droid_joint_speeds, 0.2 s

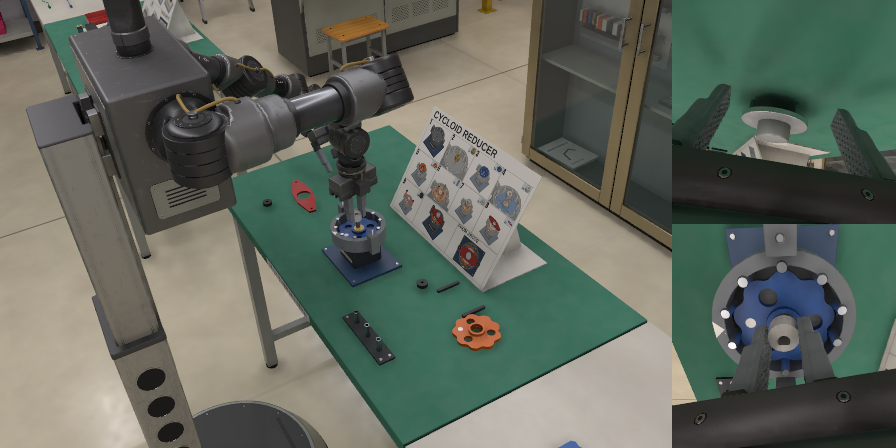R joints 88 -7 -124 87 -56 0 -97, 458 8 137, 0 0 -100, 98 20 0, 24. L joints 57 26 -126 10 -5 67 53, 610 399 36, 12 -60 -79, 98 20 0, 90. Torso joints 894. Base. Camera -125 -1241 1116, 31 75 -59, 89 -45 -9

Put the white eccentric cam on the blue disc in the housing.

[-0.01, -0.03, 0.00, -0.04, -0.01, 0.01, -0.01, 1.00, -0.05, 0.02, -0.16, -0.02, 0.48, 0.03, 0.43, 0.18, 0.000, 0.000, 0.000, 0.00]
